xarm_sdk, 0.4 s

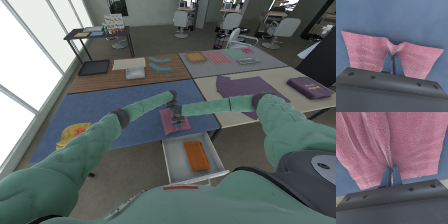R 650 -212 816, 0 0 -100, 0 -100 0, 7. L 837 -205 817, -1 0 -100, 0 -100 0, 6. Base. Head -12 50. Camera 142 -22 1671, 62 -13 -77, -21 -98 0
right.set_servo_cartesian([650.1, -212.2, 816.3, 179.8, -0.2, 0.1])
right.set_gripper_position(51)
left.set_servo_cartesian([837.5, -204.6, 816.6, -179.8, 0.3, -0.1])
left.set_gripper_position(49)
base.move(0.0, 0.0, 0.0)
head.move(-12.1, 50.1)

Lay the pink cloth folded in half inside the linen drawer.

right.set_servo_cartesian([649.4, -212.1, 818.9, 179.7, -0.1, 0.2])
right.set_gripper_position(57)
left.set_servo_cartesian([837.0, -204.3, 819.0, -179.8, 0.3, 0.0])
left.set_gripper_position(55)
